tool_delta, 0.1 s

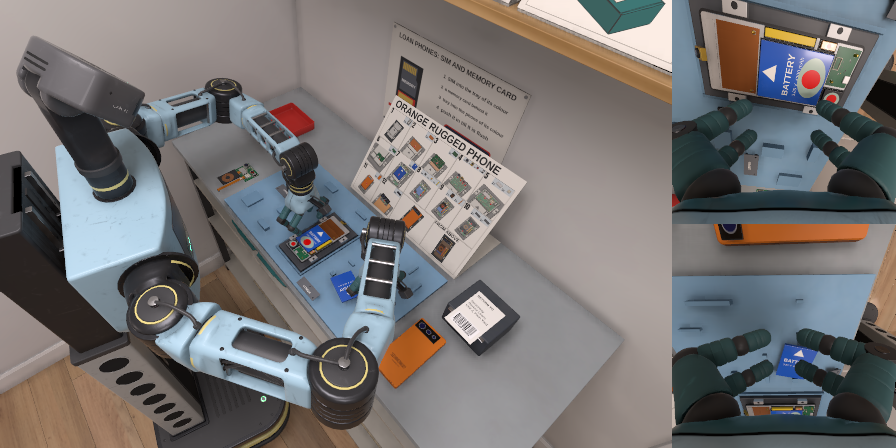R 96 827 462, 0 100 0, -79 0 -62, 21, tips 19 -19 109, 19 19 109, -19 19 109, -19 -19 109. L -79 837 681, 0 100 1, -67 1 -75, 60, tips 19 38 120, 19 -38 120, -19 -38 120, -19 38 120. Base. Camera 900, 0 78 63, 100 -1 0

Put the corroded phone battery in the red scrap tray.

R500500500500500500501t500500500i500500500m500500500r500500500 L538508508500501517499t500500501i500500501m500500501r500500501 B500500500
